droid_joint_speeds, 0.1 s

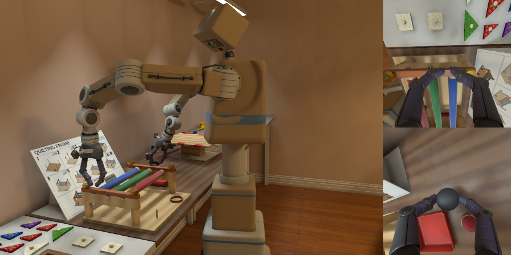R joints 82 38 -118 108 -42 -38 -86, 431 -239 70, 45 7 -89, -51 -80 -32, 36, tips 0 -25 145, 0 27 146. L joints 100 25 -124 66 -66 20 -60, 485 320 162, 0 0 -100, 98 -20 0, 11, tips 0 15 146, 0 -13 146. Torso joints 585. Base. Camera -51 1306 548, 17 -97 -18, -98 -17 -3

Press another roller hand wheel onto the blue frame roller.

[-0.43, 0.54, 0.27, 0.25, 1.32, 0.47, -0.36, 0.84, 0.000, 0.033, -0.036, 0.000, -0.039, -0.065, -0.02, -0.01, 0.00, -0.01, 0.01, 0.00, 0.00, 0.89, 0.000, 0.000, 0.000, 0.000, 0.000, 0.000, 0.000, 0.000, 0.000, 0.00]
